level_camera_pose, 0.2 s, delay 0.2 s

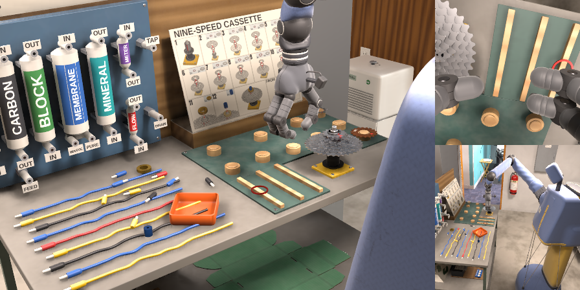R 164 558 1301, 1 100 0, -75 1 -66, 45, tips 0 -36 161, 15 32 161, -15 32 161. Camera 1521, -2 41 91, 100 5 0
R541639575501600500425501434045t500500500i500500500m500500500

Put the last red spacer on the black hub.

R524650565501600499424500435035t500505497i500496499m500496499
